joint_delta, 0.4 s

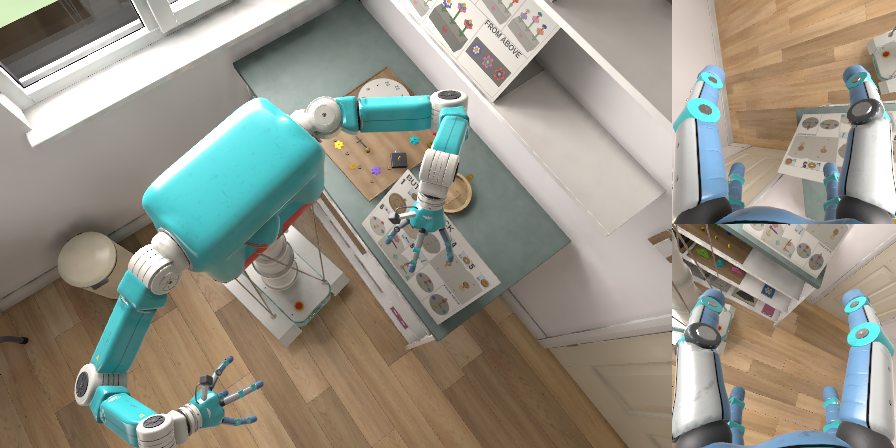R joints 14 65 19 116 -65 93 -113, 357 -339 1197, 18 73 -66, 91 -39 -18, 126, tips 0 -73 123, 72 0 123, 0 72 123, -72 0 123. L joints 77 63 -33 112 -81 87 -90, 446 170 1311, 34 -47 -81, -91 -40 -15, 126, tips 0 73 123, 73 0 123, 0 -73 123, -73 0 123. Torso joints 556. Base. Camera 492 -178 2346, -21 24 -95, 73 68 1

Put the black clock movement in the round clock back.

R502499497499498499500500r500500500 L612584325545496478634500 B499500499
